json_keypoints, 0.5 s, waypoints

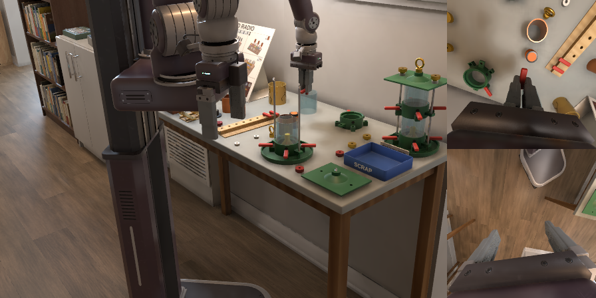R 190 -394 332, 0 0 -100, 34 94 0, 94. L 322 406 133, -1 0 -100, -88 47 1, 11. Base. Camera 359 -1265 686, -18 89 -42, 98 17 -6
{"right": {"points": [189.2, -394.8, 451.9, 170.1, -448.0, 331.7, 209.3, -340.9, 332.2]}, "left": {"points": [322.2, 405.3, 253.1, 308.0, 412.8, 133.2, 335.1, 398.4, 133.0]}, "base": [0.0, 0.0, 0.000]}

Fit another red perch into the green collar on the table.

{"right": {"points": [190.3, -394.7, 451.6, 171.2, -447.8, 331.3, 210.4, -340.7, 331.9]}, "left": {"points": [448.7, 397.5, 226.6, 447.1, 407.1, 106.6, 450.8, 387.5, 106.6]}, "base": [0.0, -0.1, 0.000]}
